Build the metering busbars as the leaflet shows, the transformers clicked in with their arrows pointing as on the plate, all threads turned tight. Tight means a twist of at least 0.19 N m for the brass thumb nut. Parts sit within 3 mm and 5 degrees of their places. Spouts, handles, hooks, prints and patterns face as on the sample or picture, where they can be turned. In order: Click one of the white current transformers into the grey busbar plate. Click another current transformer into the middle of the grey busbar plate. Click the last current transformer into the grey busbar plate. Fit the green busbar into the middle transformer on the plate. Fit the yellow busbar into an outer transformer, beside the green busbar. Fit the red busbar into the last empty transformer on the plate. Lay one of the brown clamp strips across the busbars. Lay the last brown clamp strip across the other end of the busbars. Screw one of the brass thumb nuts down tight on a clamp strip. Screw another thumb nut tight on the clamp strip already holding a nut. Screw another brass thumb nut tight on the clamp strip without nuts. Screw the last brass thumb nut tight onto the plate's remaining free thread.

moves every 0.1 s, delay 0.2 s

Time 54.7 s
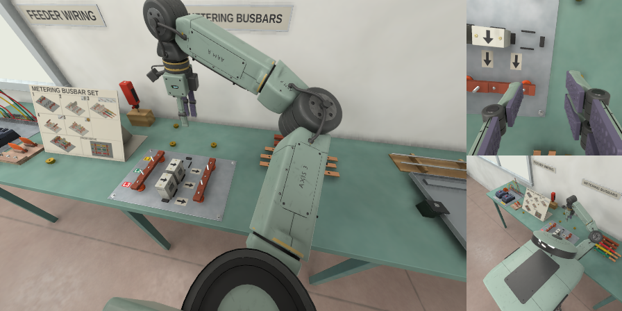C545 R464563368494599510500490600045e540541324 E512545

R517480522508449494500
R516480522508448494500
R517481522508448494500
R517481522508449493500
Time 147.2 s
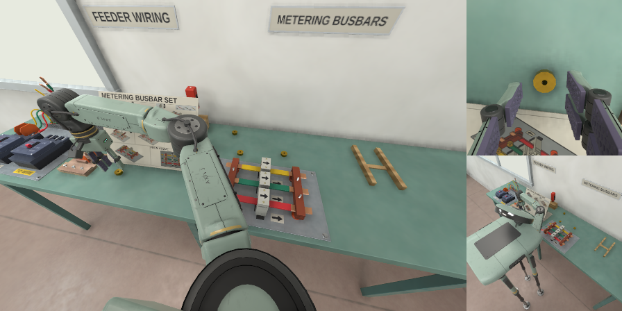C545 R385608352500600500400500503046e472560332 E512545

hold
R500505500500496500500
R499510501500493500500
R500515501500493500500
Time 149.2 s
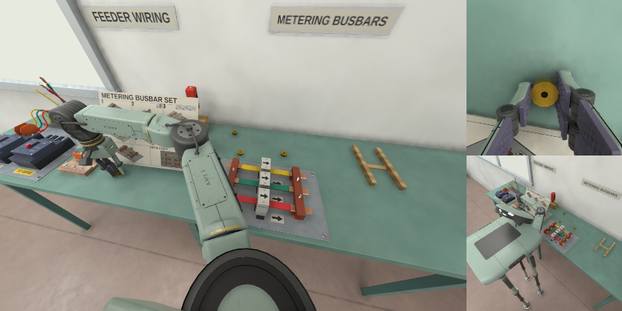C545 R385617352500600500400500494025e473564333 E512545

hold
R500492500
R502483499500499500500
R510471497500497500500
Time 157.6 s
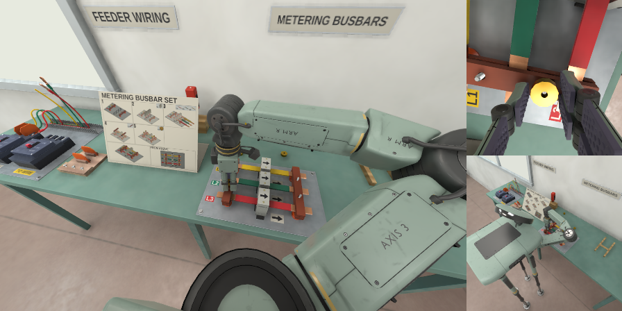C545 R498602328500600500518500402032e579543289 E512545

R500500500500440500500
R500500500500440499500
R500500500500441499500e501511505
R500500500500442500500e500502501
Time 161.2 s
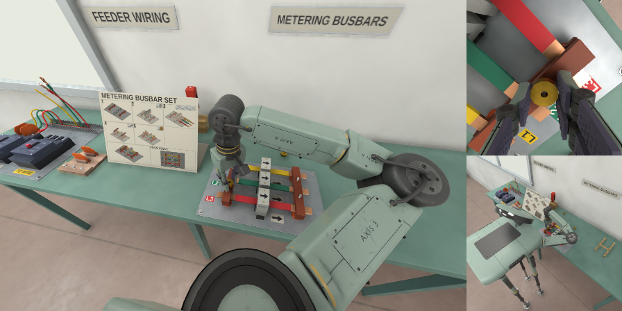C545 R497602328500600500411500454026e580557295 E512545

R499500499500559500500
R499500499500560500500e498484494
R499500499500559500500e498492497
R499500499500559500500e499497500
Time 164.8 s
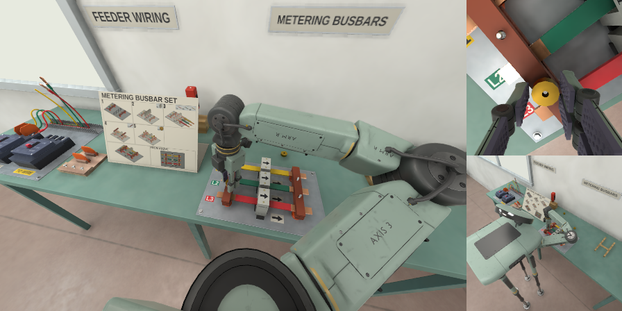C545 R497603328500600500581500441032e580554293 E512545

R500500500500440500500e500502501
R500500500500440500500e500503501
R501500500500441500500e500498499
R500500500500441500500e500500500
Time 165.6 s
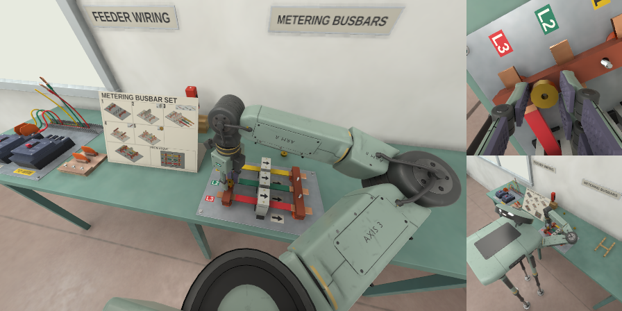C545 R497602328500600500551500586032e580556294 E512545

R500500500500440500500e500499500
R500500500500440500500e500497499
R500500500500442500500e500500500
R500500500500440500500e500497499
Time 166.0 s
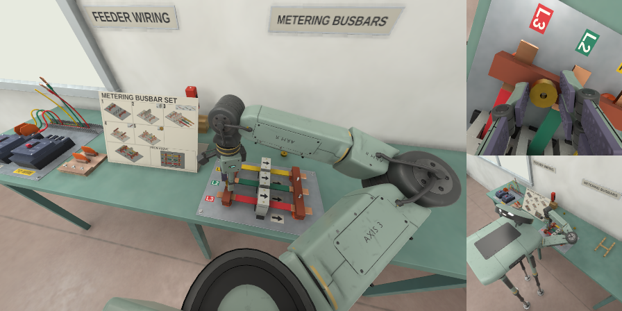C545 R498603328500600500456500590032e580556294 E512545

R500500500500441500500e500503502
R500500500500440500500e500500501
R499500500500440500500e498500502
R500500500500440500500e499498500
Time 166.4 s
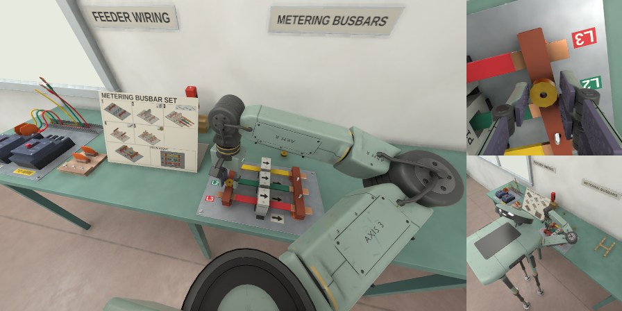C545 R498602328500600500403500523032e580556294 E512545

R500500500500440500500
R500500500500440500500e499518508
R500500500500449500482
R500500501500473500500
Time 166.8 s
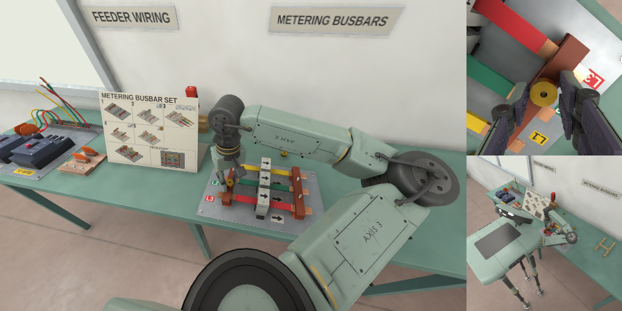C545 R497602328500600500421500439032e580560296 E512545

R500500500500491500500
hold
hold
hold
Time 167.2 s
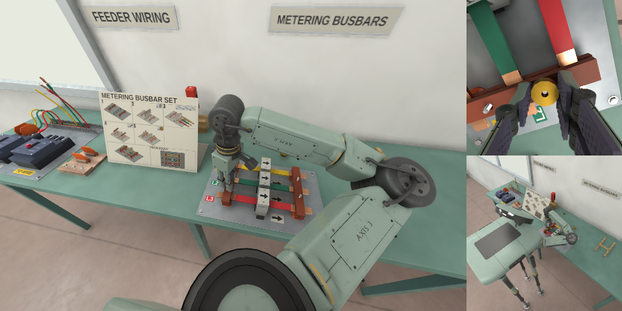C545 R497602328500600500448500415027e579563297 E512545

hold
hold
R500500500500509500500
R500500500500532500500
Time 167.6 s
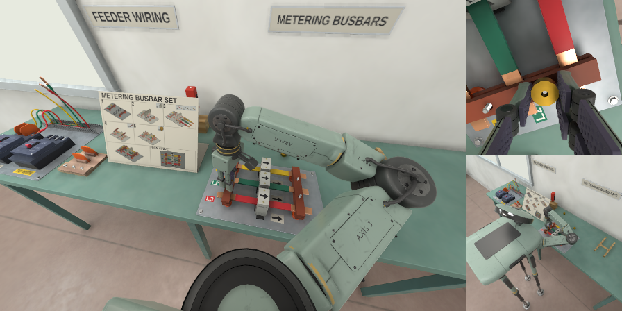C545 R497602328500600500447500415026e580563297 E512545

R500500500500551500500
R500500500500559500500
R499500499500559500500
R499500499500559500500e498470488
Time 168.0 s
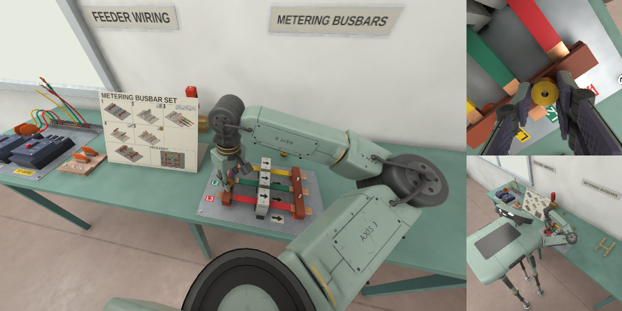C545 R498602329500600500417500444026e580558295 E512545

R499500499500560500500
R499500499500560500500e497478491
R499500500500560500500e498489496
R498500500500559500500e500500501
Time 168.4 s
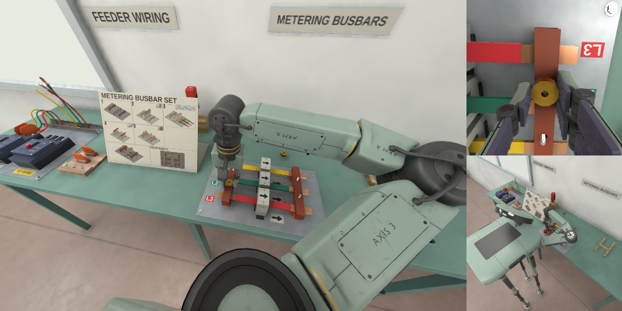C545 R498603328500600500408500539026e579544289 E512545

R498500500500560500500e500501501
R498500500500559500500e499499501
R498500500500559500500e500500501
R498500501500559500500e500500502
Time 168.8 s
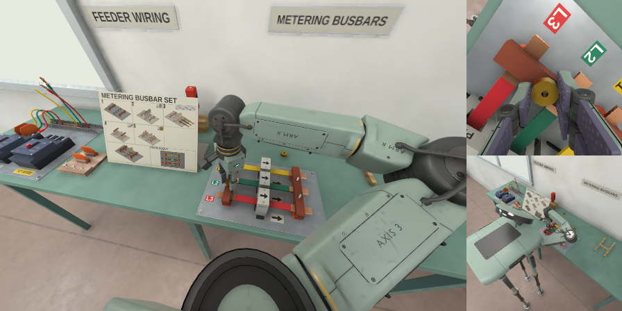C545 R498602328500600500462500593026e579544289 E512545

R498500501500560501500e500502502
R498500501500560501500e500501501
R498500501500559500500e499499501
R498500501501560500500e500501501
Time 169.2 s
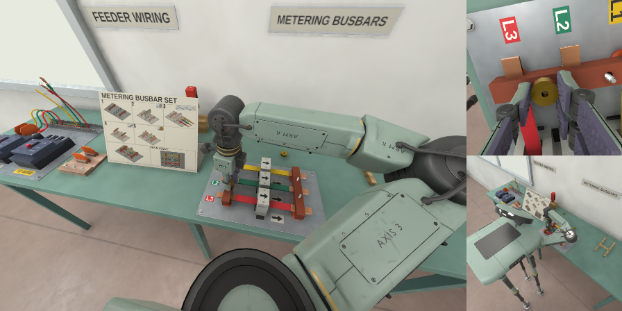C545 R498603328500600500557500582026e579544289 E512545

R498500502501559500500e500501502
R499500502501560500500e500500501
R499500502501559500500e500501501
R499500502501560500500e499497499
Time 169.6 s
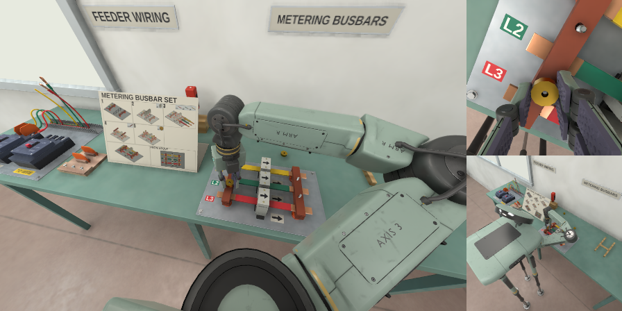C545 R497603328500600500600500508026e579544289 E512545

R499501501501560500500e499500501
R500501501501559500500e500503502
R500501501500559500500e500500501
R500501501500560500500
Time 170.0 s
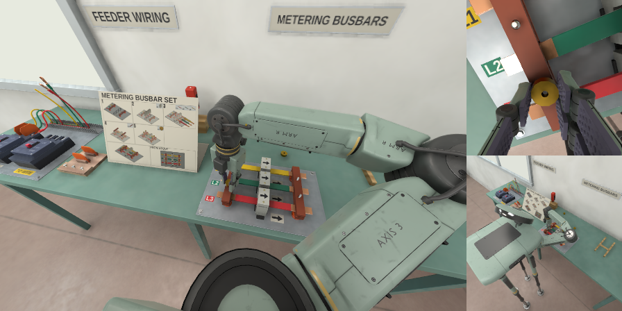C545 R497603328500600500569500428026e579544289 E512545

R500501501500551500500e495481492
R500501500500528500500
R500500500500508500500
hold
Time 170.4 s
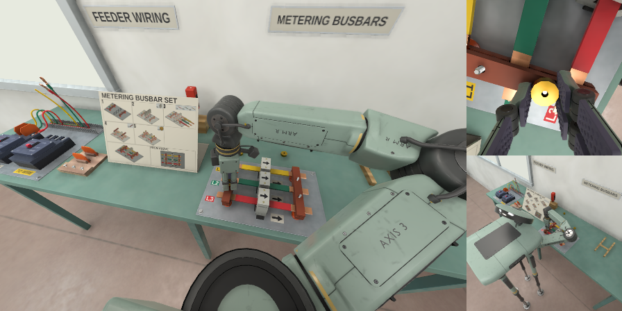C545 R497603328500600500504500400026e578539287 E512545

hold
R500500500500500500510
R500500500500500500506
hold
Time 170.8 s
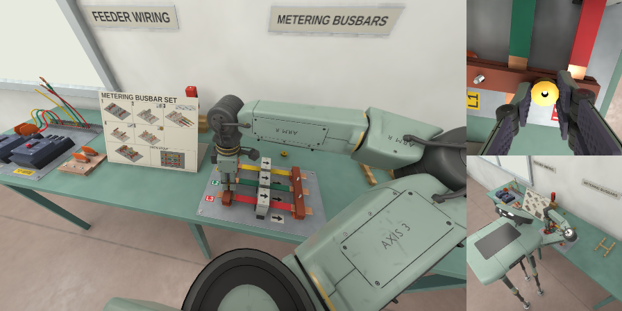C545 R497603328500600500496500400026e577538286 E512545

hold
R500500500500491500500
R500500500500468500500
R500500500500448500500e505527513
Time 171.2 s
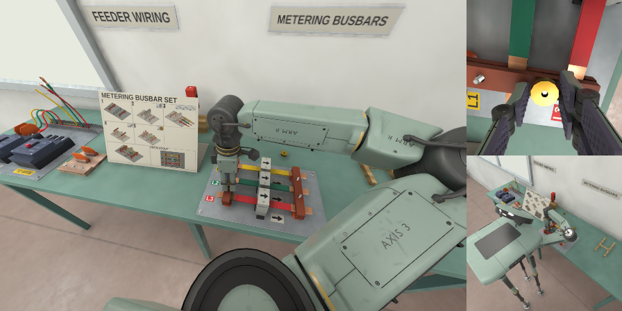C545 R497603328500600500498500400032e578539287 E512545

R500501500500442500500
R500501500500442500500
R500500500500441500500e502528513
R500500500500440500500e501523510
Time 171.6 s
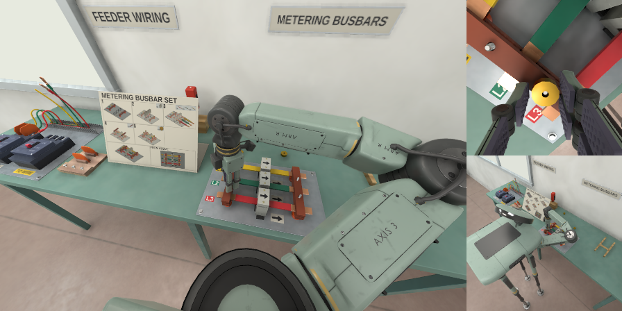C545 R497603328500600500566500425032e580550292 E512545

R500500500501440500500e500509504
R500500500501442500500e500498499
R500500500500440499500e500500501
R500500500500441499500e500501501
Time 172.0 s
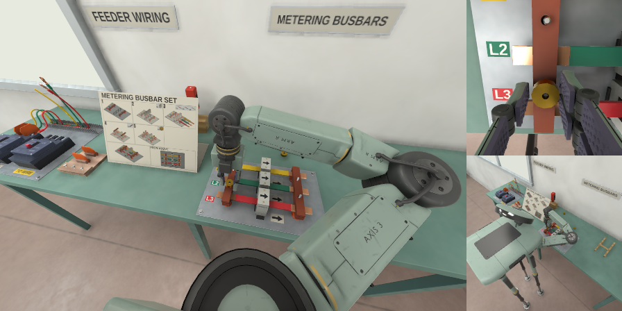C545 R497603328500600500600500492032e580556294 E512545

R500500500500442500500e500503501
R501500499500440500500e501497498
R500500500500440500500e500503501
R500500500500440500500e500500500
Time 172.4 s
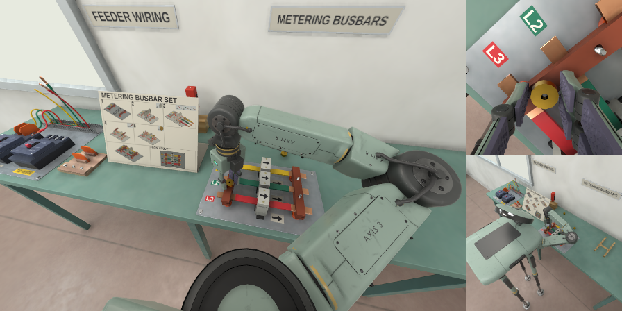C545 R497603328500600500561500579032e580556294 E512545

R500500501500440500500e500501501
R501500500500440500500e500497499
R500500500500441500500e500497499
R500500500500441500500e499499501
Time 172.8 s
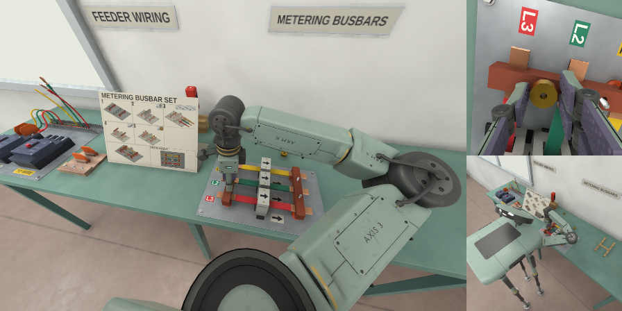C545 R498603328500600500487500599032e580557294 E512545

R500500500500440500500e499501502
R500500500500441500500e499502502
R500500500500441500500e499497500
R500500500500441500500e499500502
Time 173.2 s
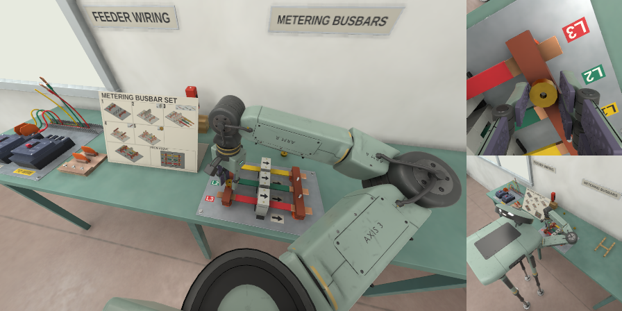C545 R498603328500600500410500543032e580557294 E512545

R500500500500441500500e499497500
R499500500500440500500e499504503
R500500500500441500500
R500500500500449500482
